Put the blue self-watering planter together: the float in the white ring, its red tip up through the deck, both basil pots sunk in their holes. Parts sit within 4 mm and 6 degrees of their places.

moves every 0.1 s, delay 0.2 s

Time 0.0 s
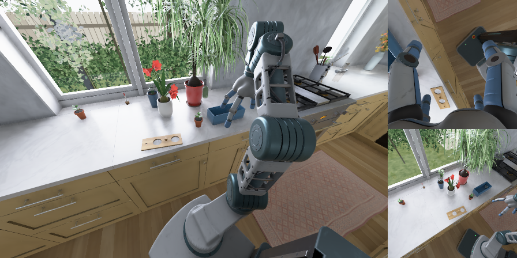C542 R547579357500600500427500432160t500407658i593500658m500593658r407500658e543552296 E457542

hold
R500497500
R500490500e500491501
R500482500e500482500
R500477500e500477500
R500478500e500478500
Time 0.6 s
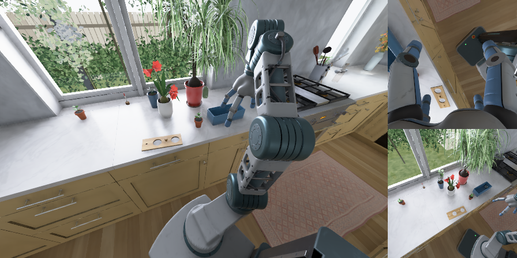C542 R547578357500600500427500432160t500407658i593500658m500593658r407500658e543552296 E457542

R500483500e500479498
R500491500e500487498
hold
hold
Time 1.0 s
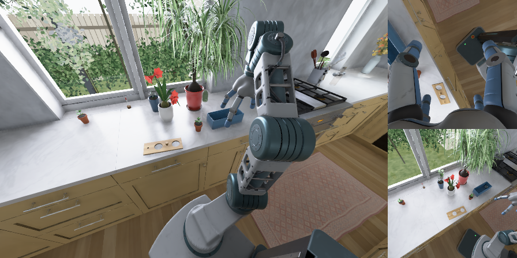C542 R547579357500600500427500432160t500407658i593500658m500593658r407500658e543552296 E457542

hold
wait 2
Ri504500498r496500498
Ri513500493r487500493
Ri519500490r481500490
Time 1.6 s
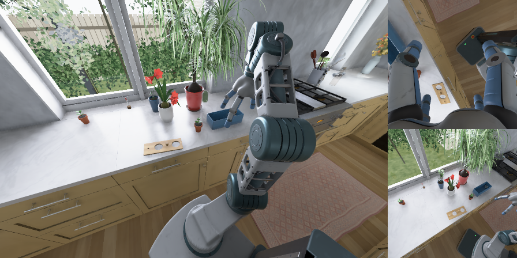C542 R547579357500600500427500432160t500407658i594500657m500593658r406500657e543552296 E457542

Ri520500488r480500488
Ri515500490r485500490
Ri513500490r487500490
Rr491500493
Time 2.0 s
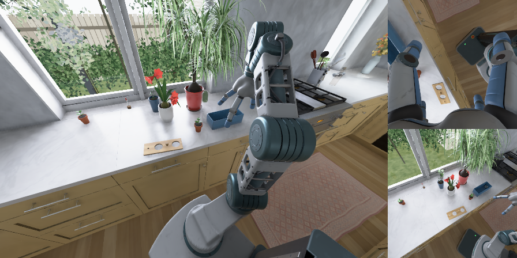C542 R547579357500600500427500432160t500407658i615500645m500593658r385500645e543552296 E457542

hold
Ri502500498
B500500503
B500500510
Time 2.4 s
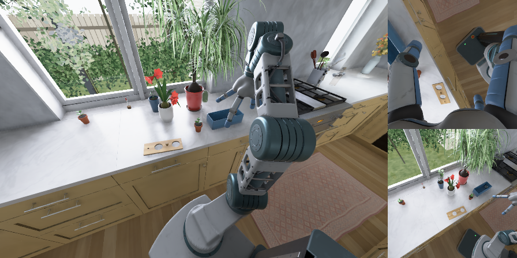C542 R547579357500600500427500432160t500407658i624500639m500593658r376500638e543552296 E457542

B500500519
B500500528
R499500500 B500500535
B500500543
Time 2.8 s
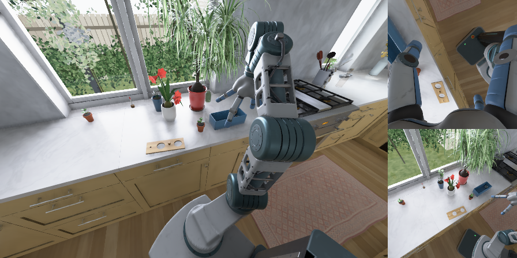C542 R547579357500600500427500432160t500407658i624500638m500593658r376500638e543552296 E457542

B500500549
B500500556
B500500561
R499500500 B500500567
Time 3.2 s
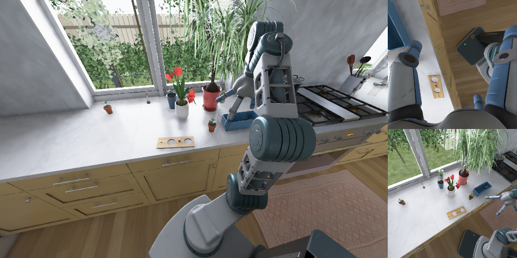C542 R546579357500600500427500432160t500407658i624500638m500593658r376500638e543552296 E457542

B500500571
B500500575
B500500578
B500500580
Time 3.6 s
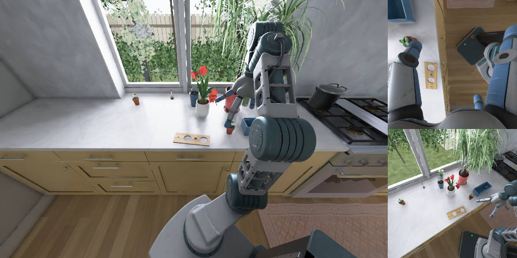C542 R546579357500600500427500432160t500407658i624500638m500593658r376500638e543552296 E457542

B500500581
B500500582
B500500582
B500500580
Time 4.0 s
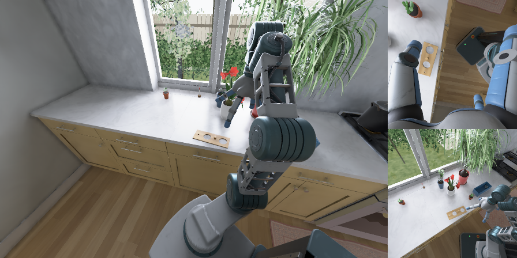C542 R546579357500600500427500432160t500407658i624500638m500593658r376500638e543552296 E457542

B500500577
B500500575
B500500571
B500500566
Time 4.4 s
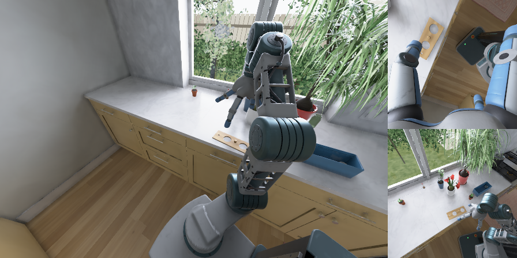C542 R546579357500600500427500432160t500407658i624500638m500593658r376500638e543552296 E457542

B500500560
B500500555
B500500548
B500500541
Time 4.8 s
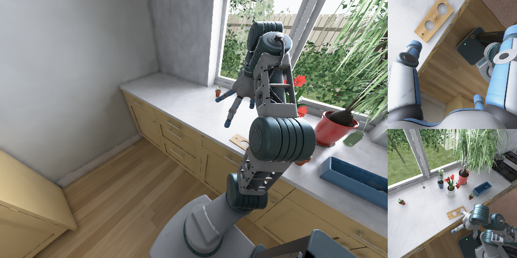C542 R546579357500600500427500432160t500407658i624500638m500593658r376500638e543552296 E457542

B500500533
B500500525
R501500500 B500500517
B500500509
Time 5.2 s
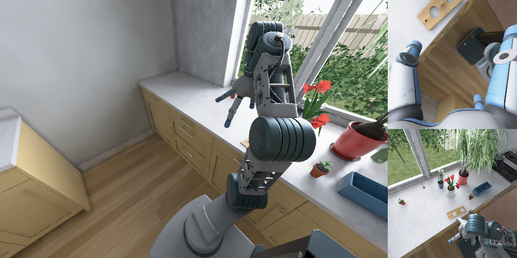C542 R546579357500600500427500432160t500407658i624500638m500593658r376500638e543552296 E457542

B501500501
B502500494
B504500486
B507500479
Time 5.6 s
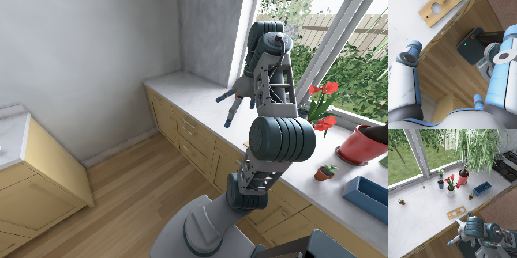C542 R546579357500600500427500432160t500407658i624500638m500593658r376500638e543552296 E457542

R500499500 B509500473
R500500500 B511500467
B514499461
B516499456
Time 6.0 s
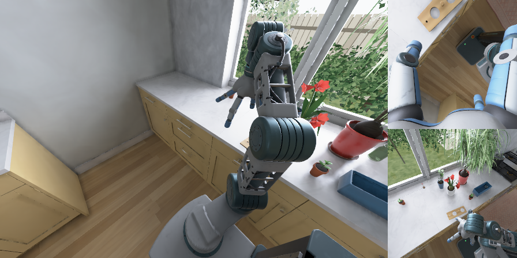C542 R547579357500600500427500432160t500407658i624500638m500593658r376500638e543552296 E457542

B517499451
B519499446
R501499500 B521499441
B523499437
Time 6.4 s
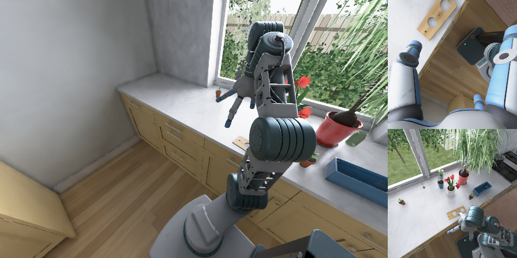C542 R547579357500600500427500432160t500407658i624500638m500593658r376500638e543552296 E457542

R500500500 B524498432
B526498428
B527498426
B527498424
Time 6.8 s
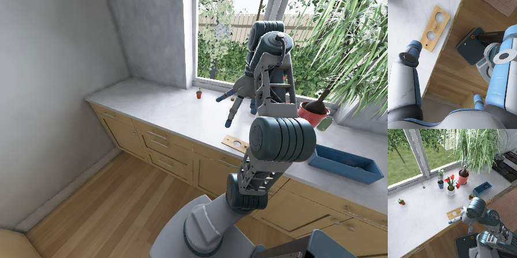C542 R547579356500600500427500432160t500407658i624500638m500593658r376500638e543552296 E457542

B528498421
B529498420
B530498418
B530497417
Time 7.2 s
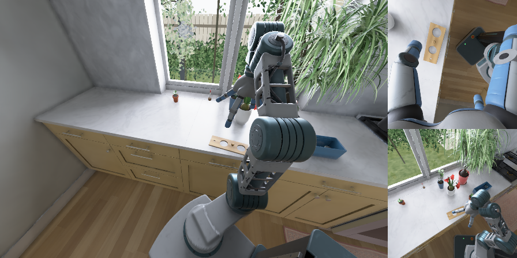C542 R547579356500600500427500432160t500407658i624500638m500593658r376500638e543552296 E457542

R501500500 B529497416
B529497418
B529497421
B529498422
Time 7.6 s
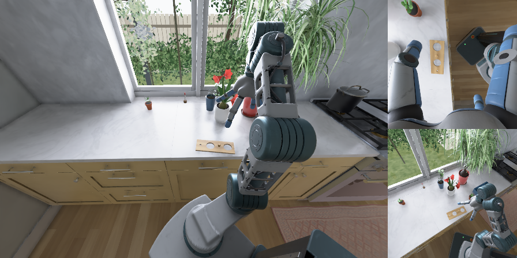C542 R547579356500600500427500432160t500407658i624500638m500593658r376500638e543552296 E457542

B528498423
B527498424
B526498426
B525498431
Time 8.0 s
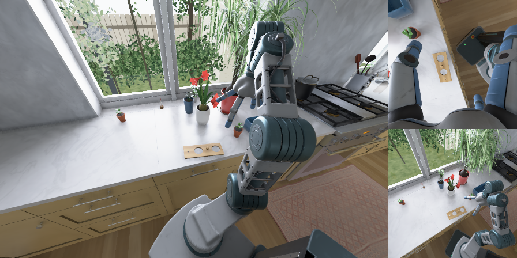C542 R547579356500600500427500432160t500407658i624500638m500593658r376500638e543552296 E457542

B523498435
B521498439
R500500500 B520498444
B519498449
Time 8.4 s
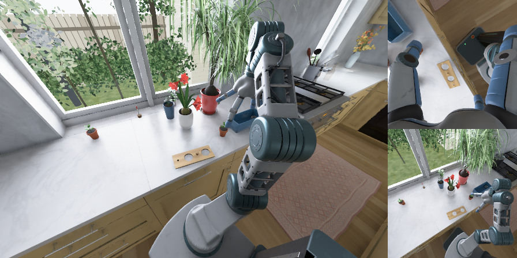C542 R547579356500600500427500432160t500407658i624500638m500593658r376500638e543552296 E457542

B517498454
B514499460
B512499466
B510499470
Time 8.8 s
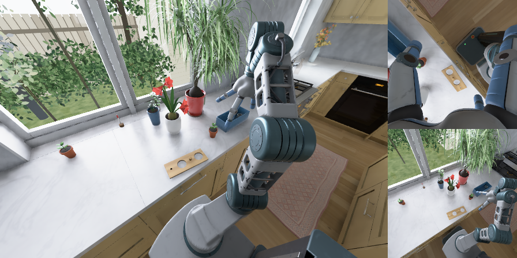C542 R547579357500600500427500432160t500407658i624500638m500593658r376500638e543552296 E457542

R499500500 B508499476
B506499483
R499500500 B503499489
hold
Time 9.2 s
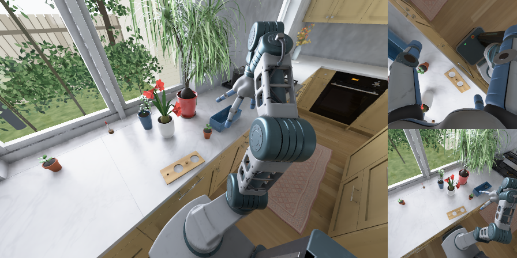C542 R547579356500600500427500432160t500407658i624500638m500593658r376500638e543552296 E457542

hold
hold
hold
R492498503503498499500t500507500m500493500 B500500500
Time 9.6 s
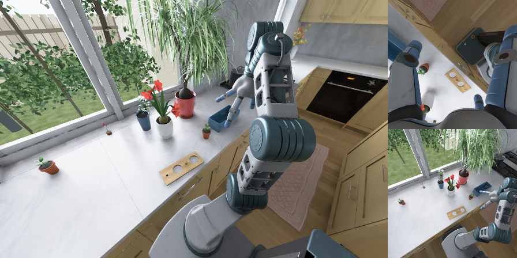C542 R546579357500600500427500432160t500407658i624500638m500593658r376500638e543552296 E457542

R484495506506495499500t500512500m500488500
R473493509509492498500t500511500m500489500
R467492512511490498500t500511499m500490499
R461491513513488499500t500511500m500489500
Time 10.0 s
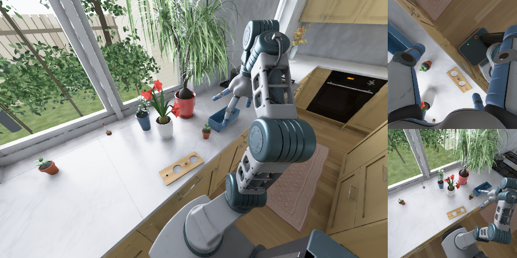C542 R540577359502600508431507428146t500418658i624500638m500583658r376500638e542552294 E457542

R457492513514487499500t500511500m500489500
R453494512513486500500t500512500m500489500
R449496510512486501500t500511500m500489500
R446499507510487503500t500512500m500489500
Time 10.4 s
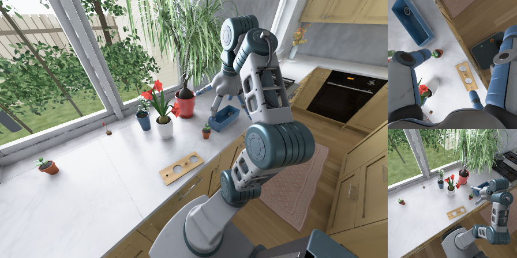C542 R523574365501596527446523419119t500432658i624500638m500570658r376500638e540553293 E457542

R445502504508488504500t500512500m500489500
R445506500505489506500t500512500m500489500
R446510497503490507500t500512500m500488500
R447512495501492507500t500512500m500488500
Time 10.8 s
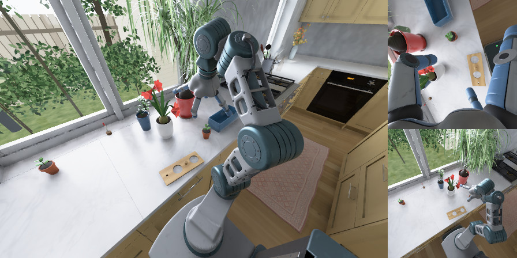C542 R499574367491592538460531414090t500448658i624500638m500557658r376500638e536554295 E457542

R446513493499494508500t500512500m500488500
R446514492497495509500t500513500m500487500
R448515490496497509500t500513500m500487500
R449515490496499509500t500513500m500487500
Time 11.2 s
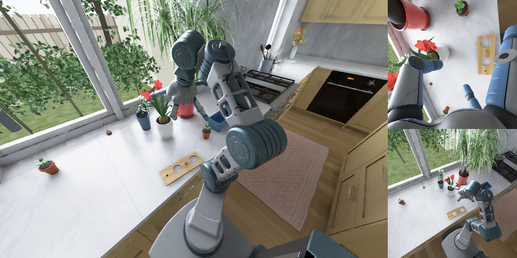C542 R476579364478591536465527410060t500463658i624500638m500542658r376500638e530555297 E457542

R447515490495500509500t500506500m500487500
R447514490494502509500t500502499m500497499
R449514491494504508500t500509496i499500501m500488495r501500501
R447513494495505507500t500502500i500500499m500495500r500500499
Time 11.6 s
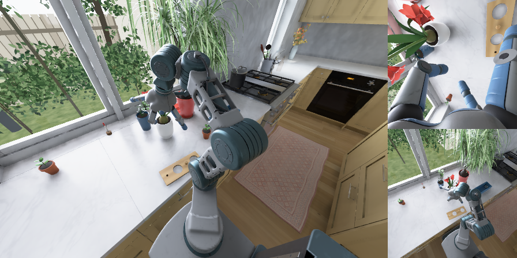C542 R454585360466589530462516409035t500474658i624500638m500529658r376500638e520557297 E457542

R446512497496507507500t500505498i499500501m500489496r501500501
R447511502496508506500t500511494i495500505m500480490r505500504
R447511506496509505500t500501500i500500501m500498500r499500500
R448512512497509503500t500503499i497500502m500495498r504500503
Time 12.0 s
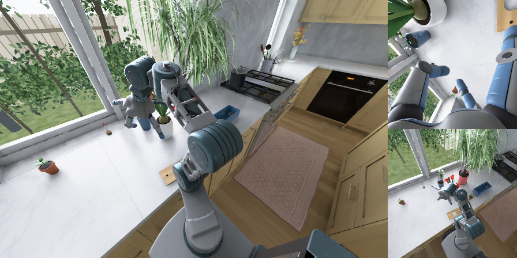C542 R431591359461588526452505412014t500483654i623500640m500516653r378500640e505556296 E457542

R450513517498508502500t500491505i503500497m500512507r497500497
R452515522499507501500
R455516527500507500500m500509504r497500497
R456518530501506500500
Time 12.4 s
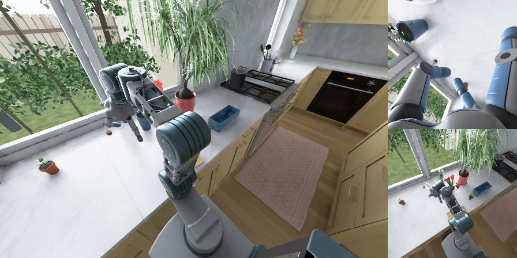C542 R409597365461588526442499418022t500478657i623500639m500520656r377500639e487553301 E457542

R457520531501504501500
R460521533501503501500
R461522533502502501500
R461523533503501502500
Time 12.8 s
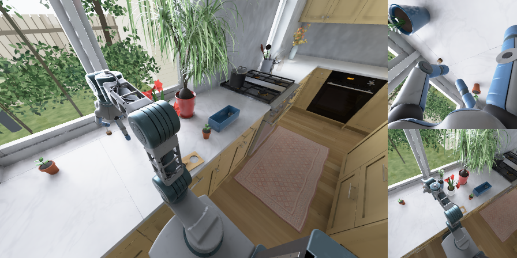C542 R391605378463589528437499422028t500477658i624500638m500524657r376500638e469553312 E457542

R461524532503501503500
R461524533503501504500
R461525532504501504500
R463524530504501504500
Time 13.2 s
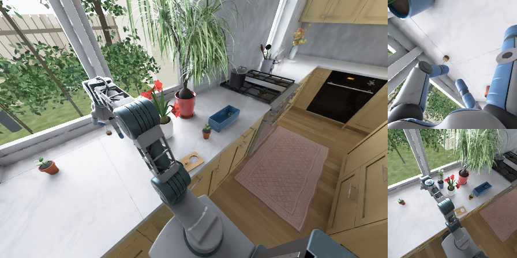C542 R374615391461587531436499423028t500477658i624500638m500524657r376500638e454559323 E457542

R466521527504500505500
R471518523504500505500
R476515519504501504500
R481511515504501503500
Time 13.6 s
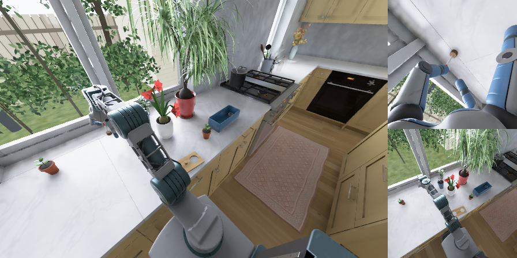C542 R360624402457583535436499423028t500477658i624500638m500524657r376500638e443568332 E457542

R487508511503500503500
R494504506
hold
hold
